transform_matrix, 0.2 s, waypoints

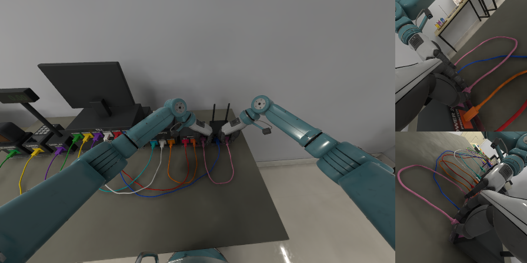R 547 -139 40, 4 2 -100, -7 100 2, 6, tips 16 35 124, 22 56 125, 5 57 125. L 538 -27 40, 1 -3 -100, -1 100 -3, 6, tips 15 -36 124, 21 -57 125, 4 -56 125. Base. Head 0 46. Camera 146 0 520, 70 0 -71, 0 -100 0
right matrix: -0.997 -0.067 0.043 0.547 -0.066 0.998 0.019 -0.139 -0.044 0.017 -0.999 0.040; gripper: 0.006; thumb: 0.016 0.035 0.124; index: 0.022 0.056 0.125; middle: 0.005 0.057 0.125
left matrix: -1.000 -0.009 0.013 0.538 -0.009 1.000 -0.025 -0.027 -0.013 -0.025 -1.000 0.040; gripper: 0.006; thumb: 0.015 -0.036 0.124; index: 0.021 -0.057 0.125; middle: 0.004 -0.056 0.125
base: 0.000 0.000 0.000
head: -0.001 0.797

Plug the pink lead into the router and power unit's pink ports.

right matrix: -0.992 -0.111 0.068 0.554 -0.109 0.993 0.039 -0.139 -0.072 0.032 -0.997 0.040; gripper: 0.000; thumb: 0.018 0.061 0.113; index: 0.020 0.040 0.118; middle: 0.005 0.048 0.120
left matrix: -0.999 0.027 0.038 0.544 0.025 0.999 -0.035 -0.024 -0.039 -0.034 -0.999 0.039; gripper: 0.000; thumb: 0.016 -0.061 0.114; index: 0.020 -0.040 0.118; middle: 0.005 -0.046 0.120
head: 0.001 0.797
